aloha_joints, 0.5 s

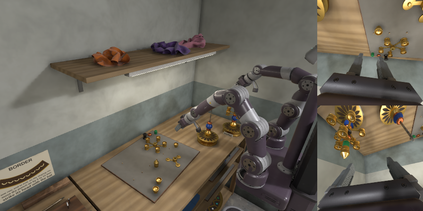R joints 15 -18 -8 122 1 46 -1, 372 -271 379, 60 -15 -79, 25 97 0, 94. L joints -10 16 17 103 2 7 -2, 558 99 159, 59 -11 -80, 18 98 0, 42. Torso joints 596. Base. Camera -61 1011 843, 60 -67 -43, -74 -67 2
[-0.176, 0.275, 0.295, 1.798, 0.032, 0.130, -0.037, 0.44, 0.265, -0.314, -0.143, 2.129, 0.015, 0.808, -0.020, 1.00, 0.596, 0.000, 0.000, 0.000]

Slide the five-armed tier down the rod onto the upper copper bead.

[0.013, 0.546, 0.335, 1.438, 0.422, 0.189, -0.516, 0.44, 0.263, -0.313, -0.143, 2.129, 0.013, 0.809, -0.017, 1.00, 0.596, 0.000, 0.000, 0.000]
